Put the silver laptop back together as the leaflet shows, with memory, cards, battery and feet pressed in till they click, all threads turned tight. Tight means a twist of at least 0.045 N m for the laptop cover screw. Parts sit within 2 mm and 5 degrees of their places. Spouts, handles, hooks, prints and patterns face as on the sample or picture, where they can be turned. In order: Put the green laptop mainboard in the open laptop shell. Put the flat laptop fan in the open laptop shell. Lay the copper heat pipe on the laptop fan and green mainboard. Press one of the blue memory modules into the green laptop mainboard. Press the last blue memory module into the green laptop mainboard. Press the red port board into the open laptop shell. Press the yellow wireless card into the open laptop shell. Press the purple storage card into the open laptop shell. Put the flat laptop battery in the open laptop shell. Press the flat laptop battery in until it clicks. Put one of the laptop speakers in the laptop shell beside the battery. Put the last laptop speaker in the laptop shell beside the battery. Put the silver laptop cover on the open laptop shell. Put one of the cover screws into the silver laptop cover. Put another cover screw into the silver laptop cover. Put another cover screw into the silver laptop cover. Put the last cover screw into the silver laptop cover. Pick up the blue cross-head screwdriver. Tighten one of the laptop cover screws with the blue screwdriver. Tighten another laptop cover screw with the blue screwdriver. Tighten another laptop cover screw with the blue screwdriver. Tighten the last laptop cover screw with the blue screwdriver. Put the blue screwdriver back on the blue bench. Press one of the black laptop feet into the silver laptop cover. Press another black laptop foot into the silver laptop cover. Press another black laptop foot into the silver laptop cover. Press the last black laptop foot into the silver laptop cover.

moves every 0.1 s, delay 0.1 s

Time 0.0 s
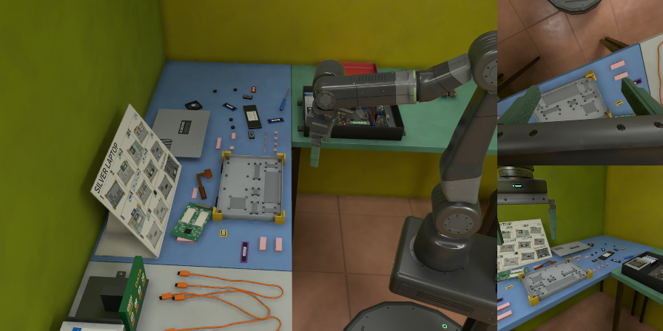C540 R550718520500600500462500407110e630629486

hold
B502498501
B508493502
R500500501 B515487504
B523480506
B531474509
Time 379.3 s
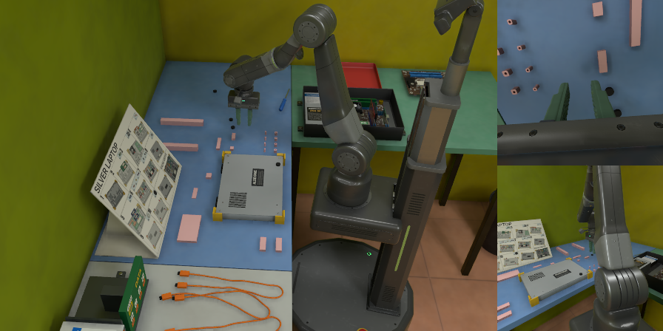C540 R495775636501600499401501514029e548656587

R475501544
R478507539500498500500
R483514531501498500500
R490516518
R496513506
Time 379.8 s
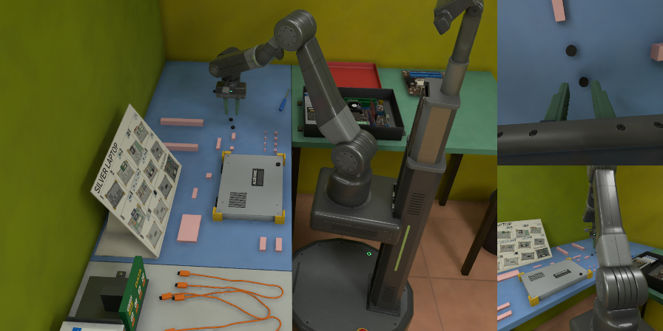C540 R484780657501600500400501510029e536666601

R500507500
R501502499
hold
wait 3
R501498498
hold
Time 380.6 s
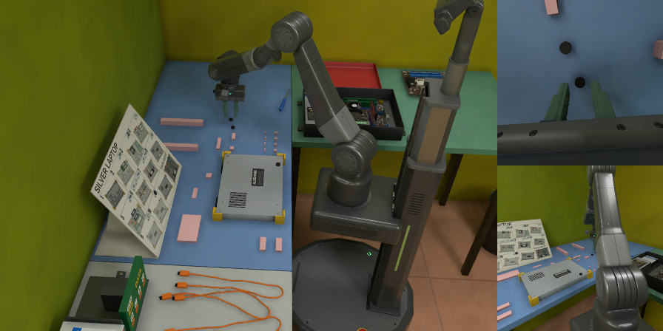C540 R483782658500600500400500510029e533668603

hold
hold
R501505500
R501510500
R501511500
R501509499
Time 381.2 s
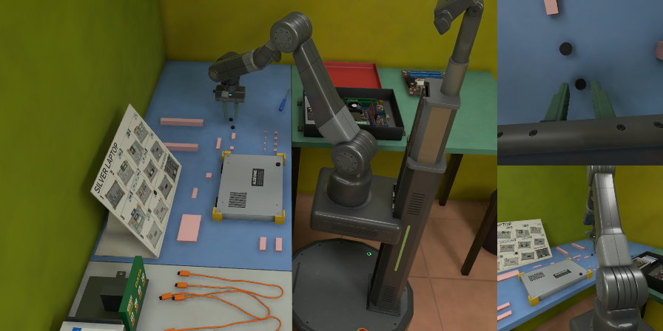C540 R483784657500600500400500510029e532669604

R501505499
hold
hold
R501499499500500500481
hold
hold
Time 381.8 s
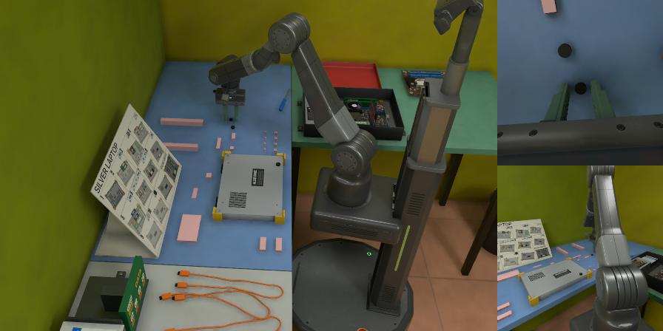C540 R483787657500600500400500510029e531670604

R500499500
hold
hold
R501499499500500501496
R501499499500500501505
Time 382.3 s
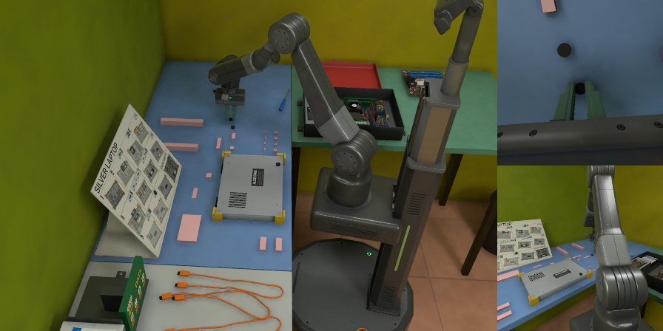C540 R483787658500600500400500510013e531670604

R501499499500500500500
hold
hold
R500490499
R500481497
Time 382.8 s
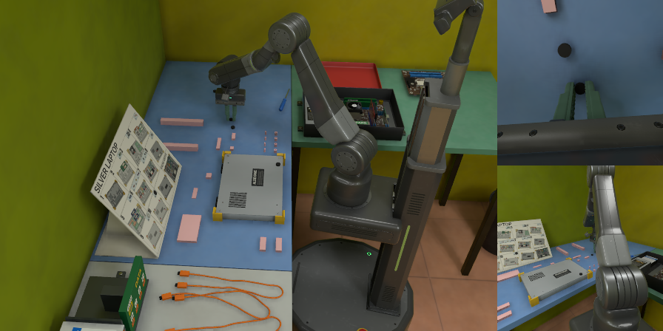C540 R483787658500600500400500510013e531670604

R500472486
R500470472
R500479458
R500492449
R499498446
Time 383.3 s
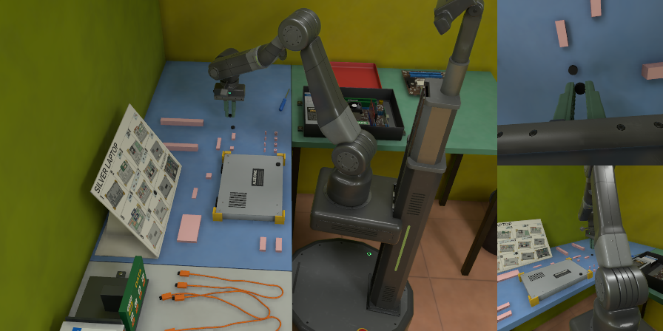C540 R483775644500600500400500510013e538662595

R499499445
R500499446
R500499446
R500499446
R500499446
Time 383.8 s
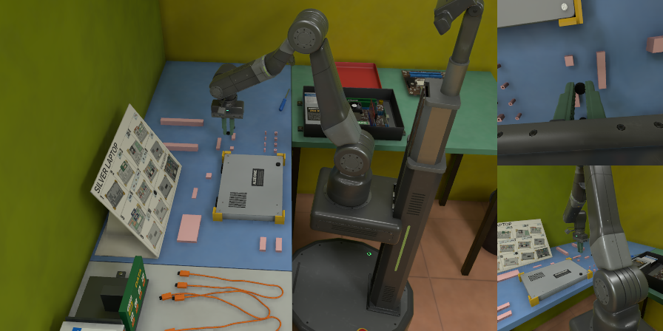C540 R482775615500600500400500510013e543657581

R500500446
R500499446
R499499447
R499499447
R499500447
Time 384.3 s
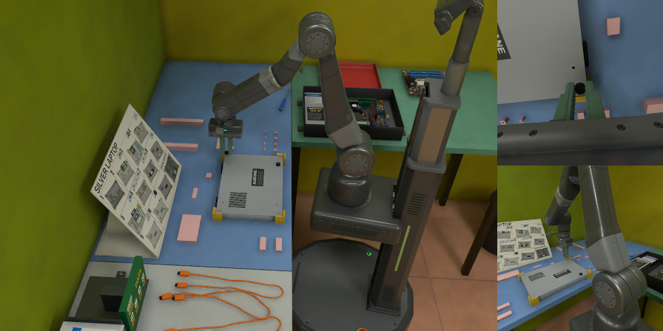C540 R481775587500600501400500510013e547654569

R500500446
R500499446
R499499447
R499499447
R499499448
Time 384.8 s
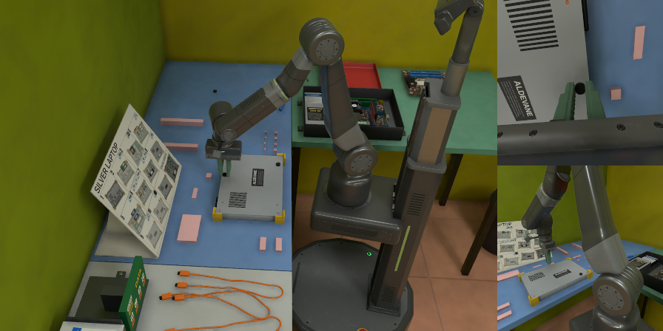C540 R481775558500600501400500510013e549653558

R499499451
R499500457
R500502470
R501504483
R501503493
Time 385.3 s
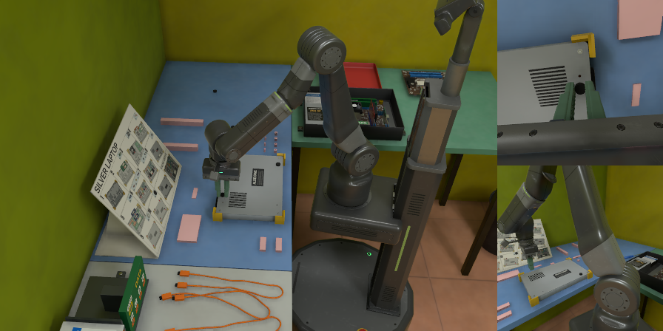C540 R480775536500600500400500510013e548655549

hold
hold
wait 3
R500500502
R500500503
hold
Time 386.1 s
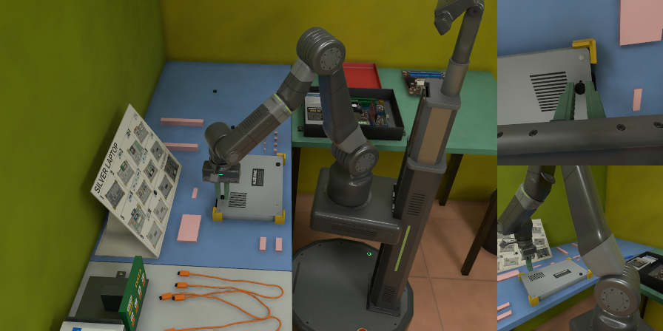C540 R480776535500600500400500510013e548655548

R501499501
hold
R501500500
R501504500
R501508499
R501508499
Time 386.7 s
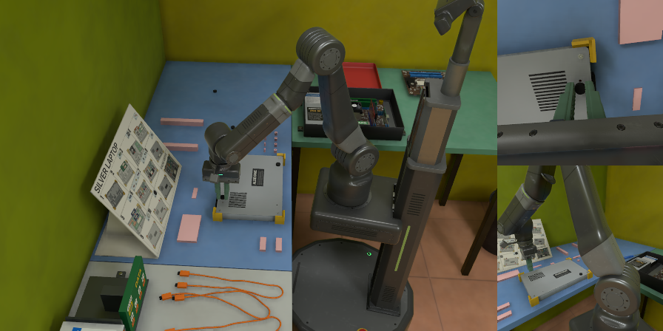C540 R480777536500600500400500510013e547656548

R501505500
R501503501
R501503501
R500503501
R500503500
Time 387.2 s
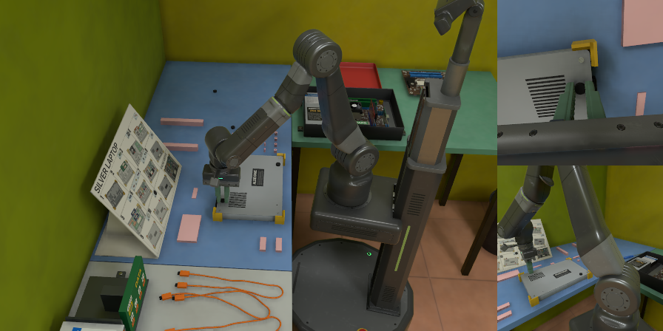C540 R480780535500600500400500510013e545656547

R501504500
R501505500
R501506501
R501508501
hold
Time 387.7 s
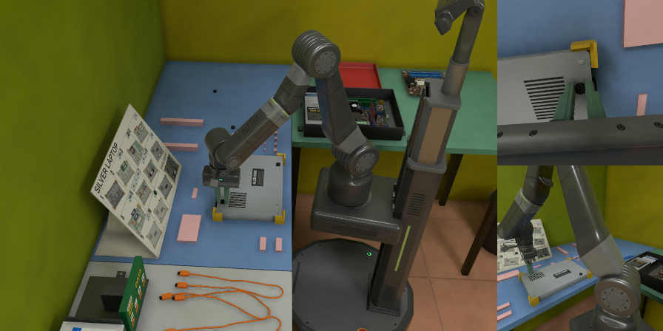C540 R480781535500600500400500510014e544657547

hold
R501504501
R501499501500500500510
R502498501500500500509
hold
hold
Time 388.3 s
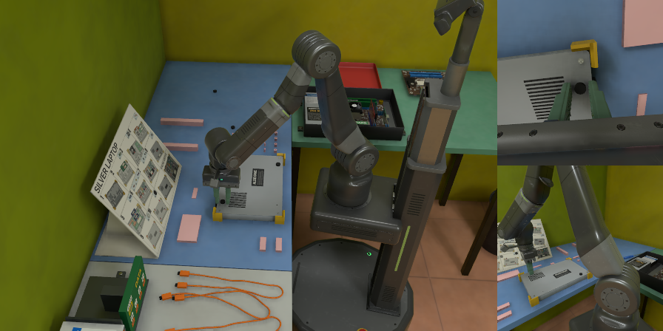C540 R480781535500600500400500510024e545657547

hold
hold
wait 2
R500491502
R500483507500500500506
R498484524
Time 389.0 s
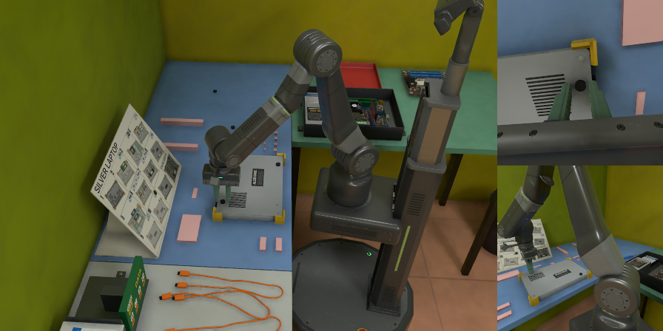C540 R480778536500600500400500510023e546656548

R497491542
R496497552
R496499555
R496499556
R496499556
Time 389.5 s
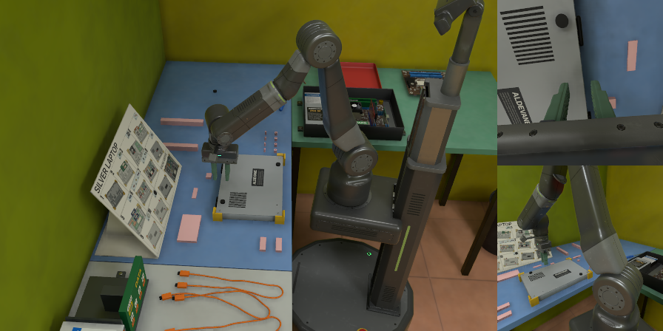C540 R478775559500600499400500510029e547654557

R496500555
R495500555
R495500555
R496500555
R496500555
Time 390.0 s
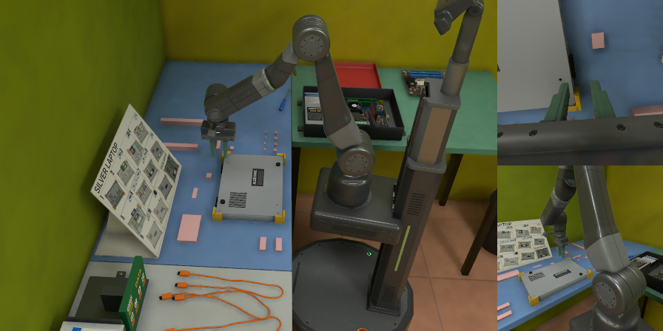C540 R475775589500600499400500510029e543656568

R495499555
R496500555
R496499555
R496499555
R496499555
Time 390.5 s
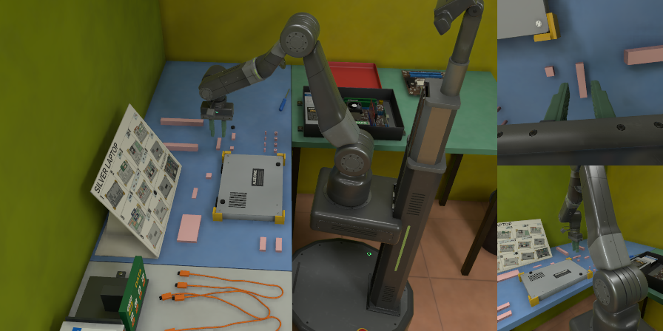C540 R473775619500600499400500510029e537659581

R496500554
R496500554
R496500554
R495499554
R495499554
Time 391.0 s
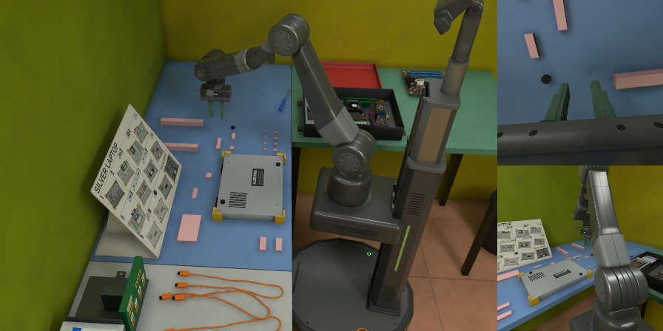C540 R470775648500600499400500510029e531667596

R496500554
R496500554
R496499554
R495499554
R495500554
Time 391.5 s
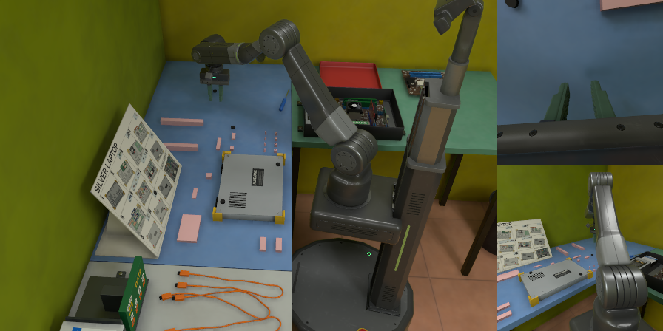C540 R468775678500600499400500510029e525678612

R496500554
R496500553
R496506547
R497513539
R498515523
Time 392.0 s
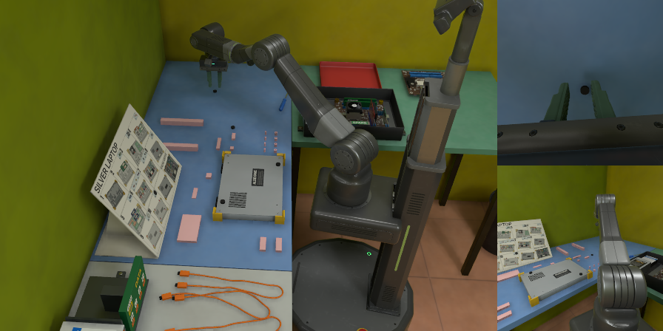C540 R465777705500600499400500510029e519699630

R500513509
R500507500
hold
R500499499
hold
hold
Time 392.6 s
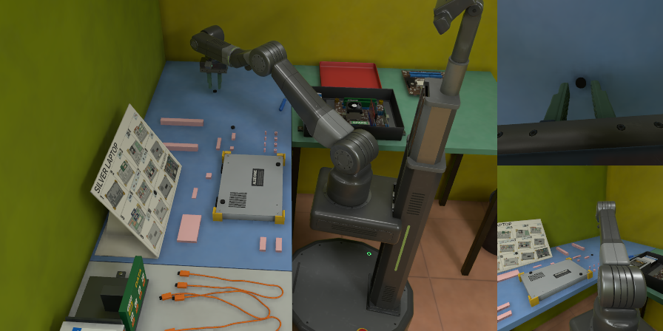C540 R465782710500600500400500510029e517707635

hold
hold
hold
R501498497
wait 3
R500505500
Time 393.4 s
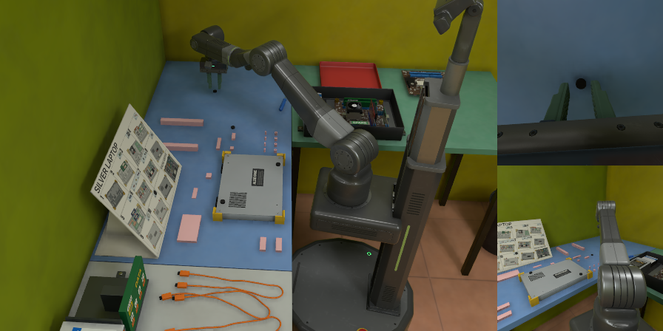C540 R465782709500600500400500510029e517707635

R500510500
R500511500
R501508500
R501505500
hold
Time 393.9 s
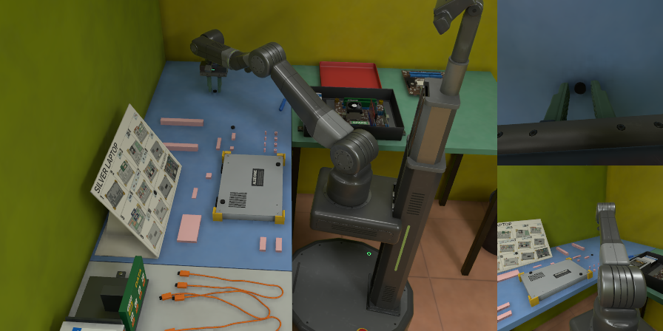C540 R465787710500600500400500510029e517709635

hold
R500498499500500500481
hold
hold
hold
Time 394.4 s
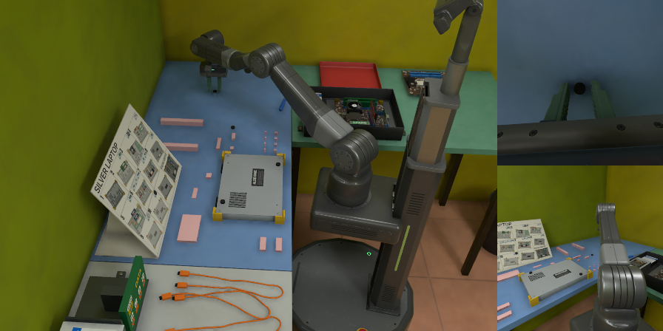C540 R464787710500600500400500510022e517710636

hold
hold
R501499499500500500496
R501499499500500500504
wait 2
R501489498
R501479496
R503471484
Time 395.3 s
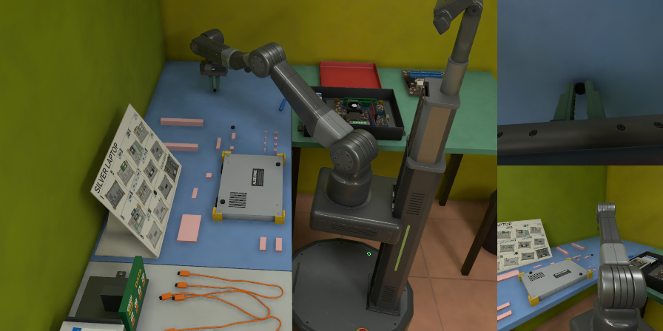C540 R465784710500600499400500510013e517709635

R505471469
R507478455
R509491448
R509498445
R509499445
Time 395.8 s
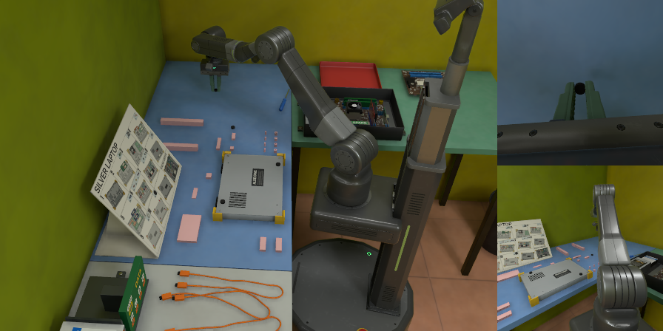C540 R468775690500600500400500510013e522689623

R509499444
R509499444
R509498444
R509499445
R509499445
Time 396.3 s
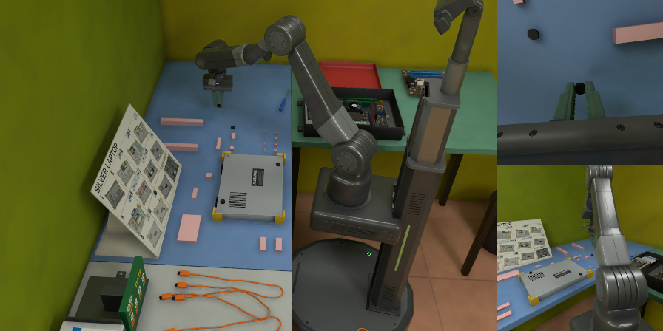C540 R472775661500600500400500510013e529672605

R509499445
R509499444
R509499444
R508499445
R508499445
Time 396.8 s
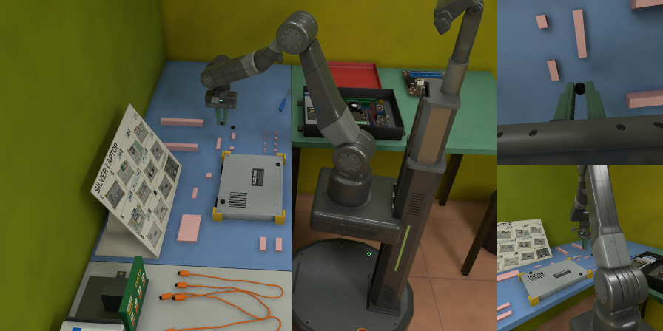C540 R476775631500600500400500510013e536662589

R509499445
R509499445
R509499445
R509499446
R509499449
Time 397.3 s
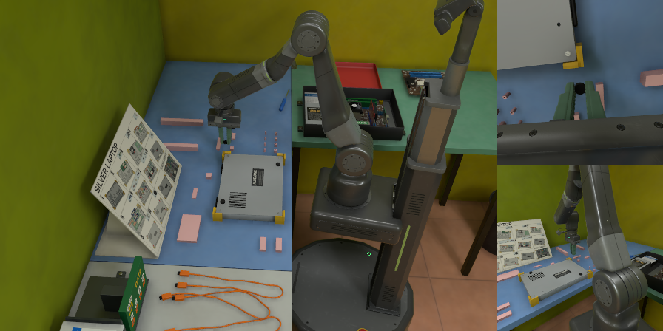C540 R480775602500600500400500510013e543656575

R508500454
R505502468
R503504482
R502503493
hold
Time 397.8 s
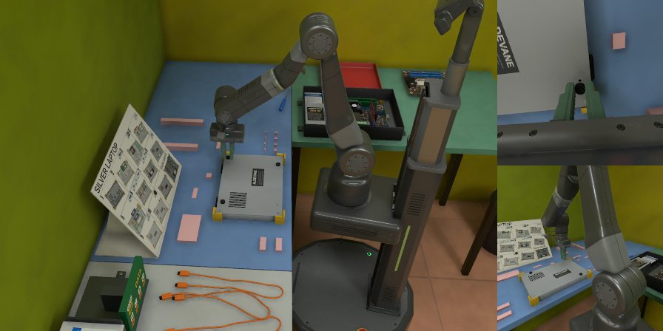C540 R483776584500600500400500510013e548654567

hold
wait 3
R500500501
hold
R501500501
hold
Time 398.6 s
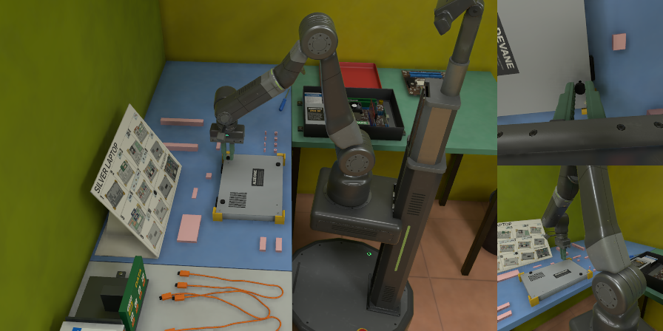C540 R483776584500600500400500510013e548654567

hold
R500505500
R500509500
R501508500
R501505500
R501504500
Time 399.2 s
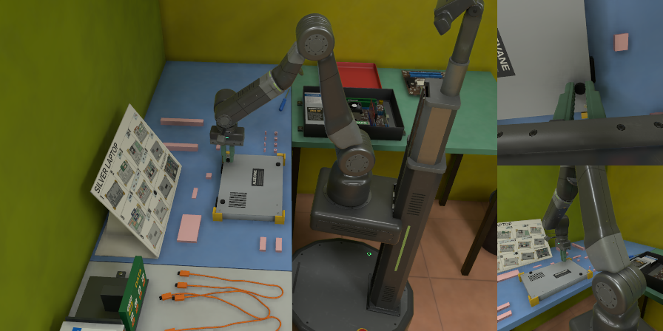C540 R483779584500600500400500510014e545655567

R501503500
R501503500
R501503500
R500504500
R501505500
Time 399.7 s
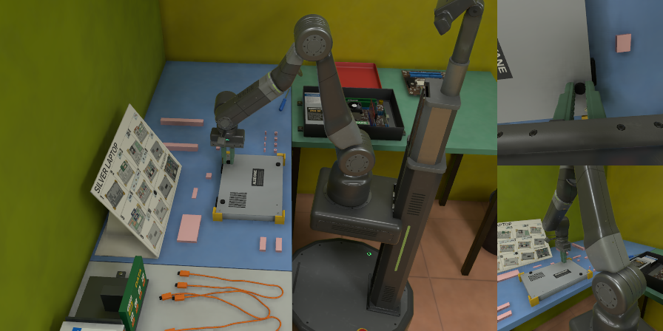C540 R483781584500600500400500510014e544655567

R501507500
R501509500
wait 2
R501505500
R501500500500500500510
R501499500500500500509
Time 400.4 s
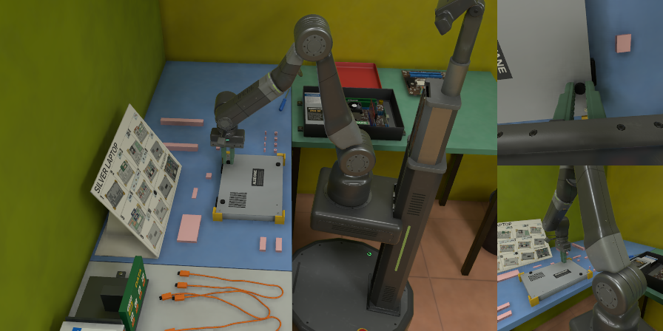C540 R483781584500600500400500510014e544655567

hold
hold
hold
hold
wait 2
R501492501
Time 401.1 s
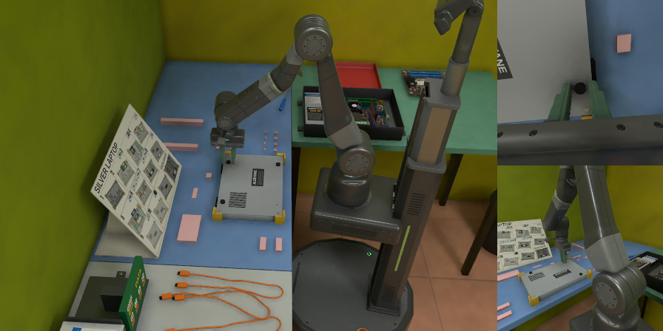C540 R483781584500600500400500510023e544655567

R501485505500499500500
R501485519500497501500
R502489534500495500506
R502494545500494500500
R502498549501493500500
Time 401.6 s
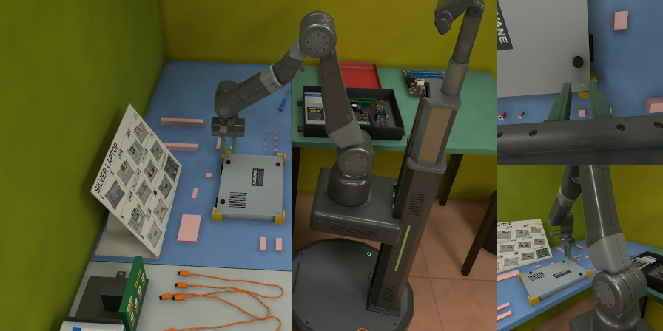C540 R483775594500600499400500504023e548654570

R503500551501493500500
R503500551500493500500
R503500550500493500500
R502500550501493500500
R502499550501493500500
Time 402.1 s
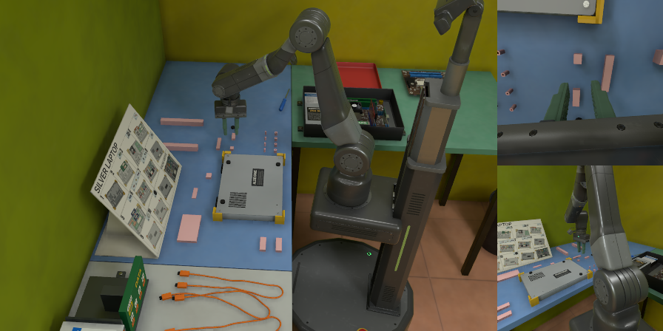C540 R484775621500600499400500491029e544656581

R503501549501494500500
R503508542501495500500
R502514532500495500500
R501515518
R501513507
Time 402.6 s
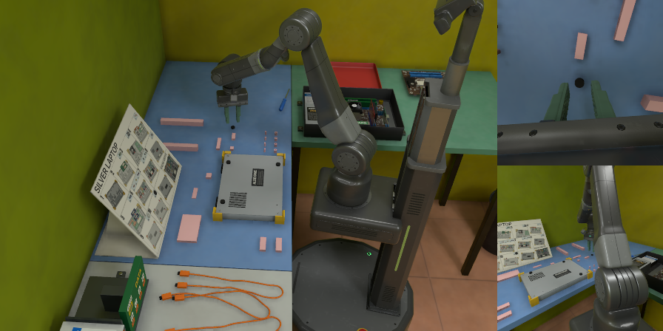C540 R485779643500600499402500481029e538662594

R500507500
R501502499501500500500
hold
hold
hold
hold
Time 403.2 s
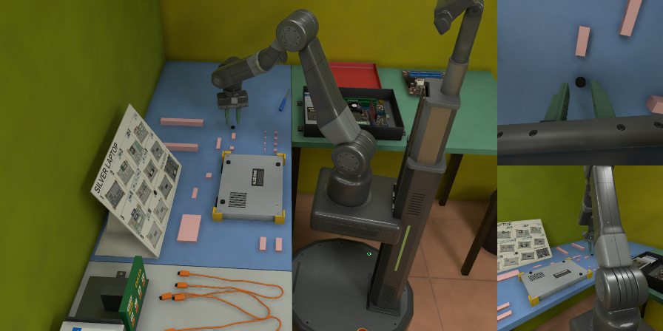C540 R485782644500600500402500481029e536663596

hold
R500499498
hold
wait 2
R501505500
R501510500
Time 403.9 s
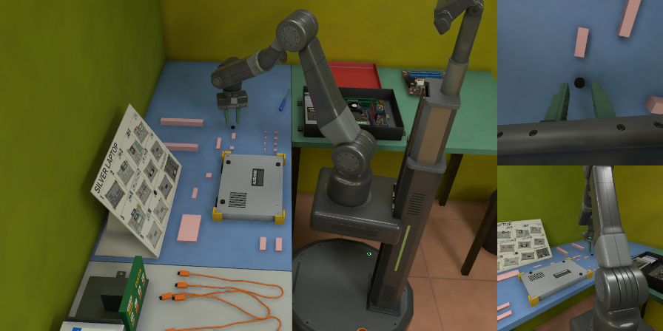C540 R485782644500600500402500481029e536663595

R501511500
R502509499
R502505499
hold
R500499500
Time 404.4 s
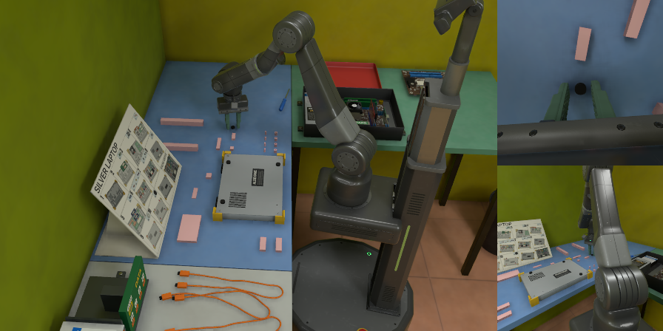C540 R485787644500600500402500481029e534665597

R500499500500500500481
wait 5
R501499499500500500496
R501499499500500500504
hold
hold
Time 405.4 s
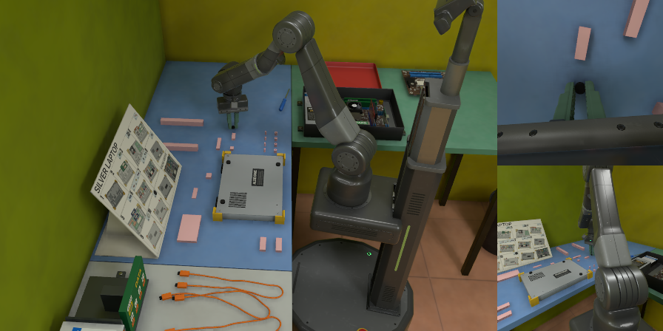C540 R485787644500600500402500481013e534665597

R501490499
R501480497
R506472484
R511471469
R515480456
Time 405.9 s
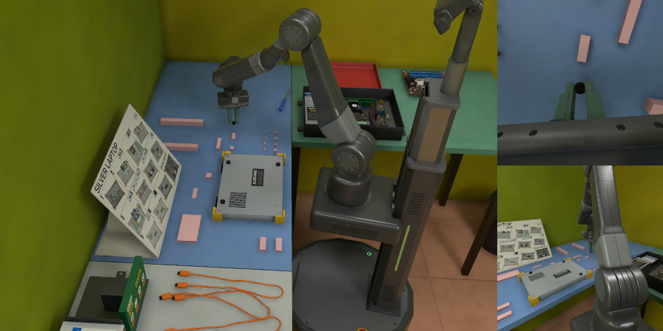C540 R487778640500600500402500481013e538662594

R518492449
R519499447
R519499447
R519499446
R519499446
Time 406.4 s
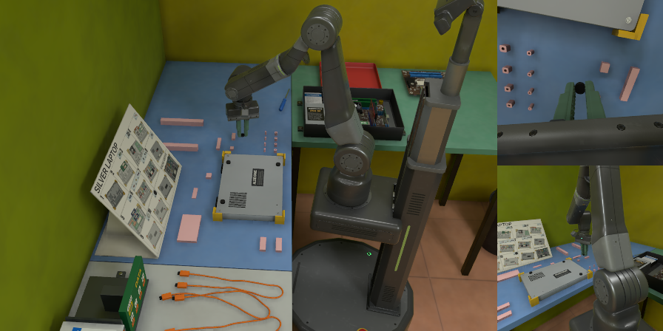C540 R496775613500600500402500481013e552653579

R519500446
R518500447
R518500447
R518499446
R519499446
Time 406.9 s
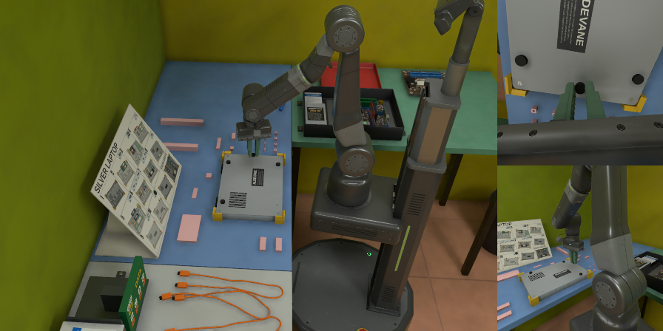C540 R506775584500600501402500481013e565649568

R518500447
R518500447
R518500446
R518499446
R518499447
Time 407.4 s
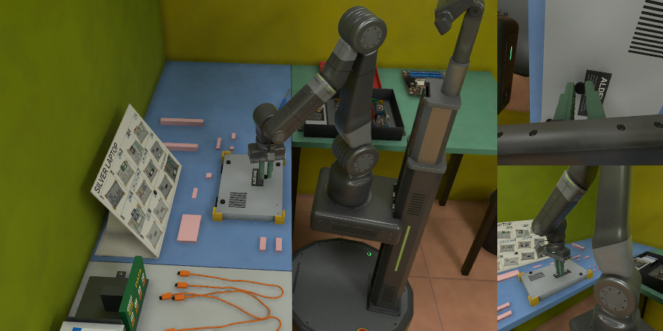C540 R515775556500600501402500481013e576647563

R517500449
R515500454
R510502467
R505504481
R502503492
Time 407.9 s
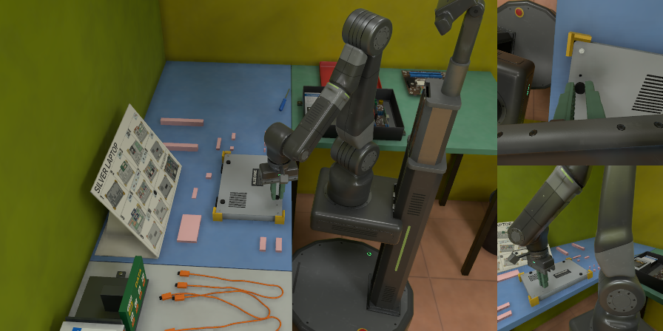C540 R523776534500600500402500481013e578647560

hold
hold
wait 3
R499500501
R498500501
hold
